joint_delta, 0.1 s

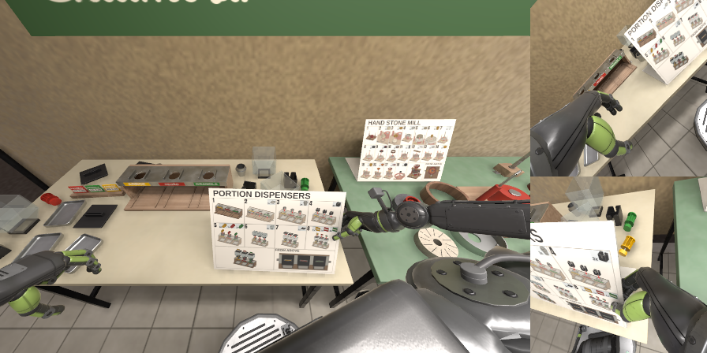R joints 51 106 -96 124 110 -17 38, 267 -342 134, -6 76 -65, 80 -36 -48, 0, tips 15 39 124, 24 52 124, 4 52 125, -10 43 56, -22 42 51. L joints 69 99 -74 136 87 -47 3, 331 300 254, 0 0 -100, -82 58 0, 59, tips 15 -10 125, 24 -84 125, 6 -84 126, -10 -40 66, -22 -39 60. Torso joints 464. Base. Head -21 45. Camera 96 -30 675, 66 -26 -70, -37 -93 0

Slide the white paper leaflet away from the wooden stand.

R524513476490550487439501t502519491i497492496m500490494r500500500l500500500 L500500500500500500500499t500500500i500499500m500500500r500500499l500500500 B500500500
